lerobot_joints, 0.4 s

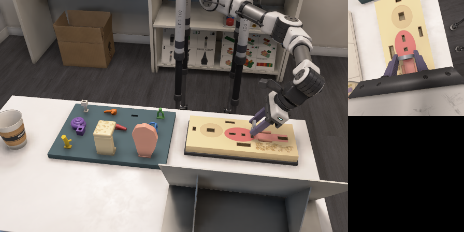R joints -56 85 82 60 65 93 84, 830 166 82, -1 -55 -84, -100 1 1, 40. Torso joints 518. Base. Camera 1654 15 813, -75 -10 -65, -13 99 0
{"j1.pos": -55.5, "j2.pos": 85.4, "j3.pos": 82.0, "j4.pos": 59.9, "j5.pos": 64.9, "j6.pos": 92.5, "j7.pos": 84.4, "grip.pos": 37, "t1.pos": 518.2, "forward.pos": 0.0, "left.pos": 0.0, "turn_left.pos": 0.0}

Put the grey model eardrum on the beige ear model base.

{"j1.pos": -55.5, "j2.pos": 84.6, "j3.pos": 82.4, "j4.pos": 59.8, "j5.pos": 65.4, "j6.pos": 91.8, "j7.pos": 85.0, "grip.pos": 28, "t1.pos": 518.2, "forward.pos": 0.0, "left.pos": 0.0, "turn_left.pos": 0.0}
